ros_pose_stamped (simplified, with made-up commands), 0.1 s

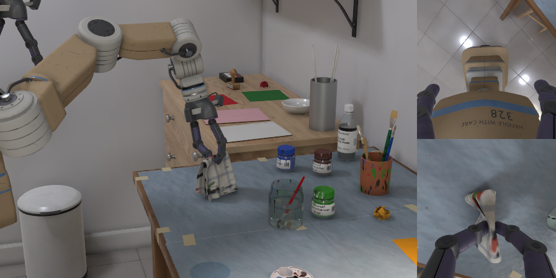R 528 -388 847, 1 -28 -96, -20 -94 27, 0, tips 0 -2 145, 0 15 146. L 283 -24 1089, 0 0 -100, 0 -100 0, 126, tips 0 75 146, 0 -74 147. Camera -699 -1101 1359, 82 48 -31, 50 -86 -1
right_pose: {position: {x: 0.5277, y: -0.3877, z: 0.8469}, orientation: {x: 0.985, y: -0.100, z: 0.018, w: 0.140}}
right_gripper: {position: 0.0004}
right_thumb: {thumb_x: 0.0000, thumb_y: -0.0020, thumb_z: 0.1450}
right_index: {index_x: 0.0000, index_y: 0.0150, index_z: 0.1459}
left_pose: {position: {x: 0.2829, y: -0.0238, z: 1.0893}, orientation: {x: -1.000, y: 0.000, z: 0.001, w: 0.001}}
left_gripper: {position: 0.1261}
left_thumb: {thumb_x: 0.0000, thumb_y: 0.0746, thumb_z: 0.1460}
left_index: {index_x: 0.0000, index_y: -0.0741, index_z: 0.1465}

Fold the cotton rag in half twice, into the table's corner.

right_pose: {position: {x: 0.5348, y: -0.3547, z: 0.8343}, orientation: {x: 0.980, y: -0.098, z: 0.016, w: 0.174}}
right_gripper: {position: 0.0005}
right_thumb: {thumb_x: 0.0000, thumb_y: 0.0074, thumb_z: 0.1401}
right_index: {index_x: 0.0000, index_y: -0.0005, index_z: 0.1399}
left_pose: {position: {x: 0.2830, y: -0.0241, z: 1.0893}, orientation: {x: -1.000, y: 0.000, z: 0.001, w: 0.001}}
